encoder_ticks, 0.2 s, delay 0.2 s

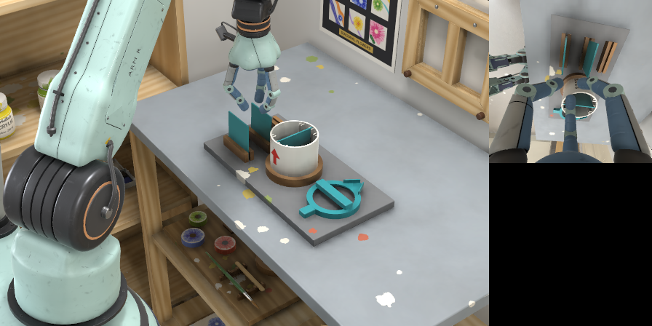R joints -32 28 95 -6 51 54, 437 272 968, 0 -1 -100, 95 -32 1, 26, tips 0 -21 147, 18 10 146, -18 11 147. Torso joints 277. Base. Camera -234 -822 1762, 41 70 -59, 85 -52 -2
1688,2367,3123,1981,2627,2661,26,0,-21,147,18,10,146,-18,11,147,277,0,0,2048

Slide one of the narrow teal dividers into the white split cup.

1642,2387,3119,1972,2614,2471,26,0,-21,147,18,10,146,-18,10,147,277,0,0,2048
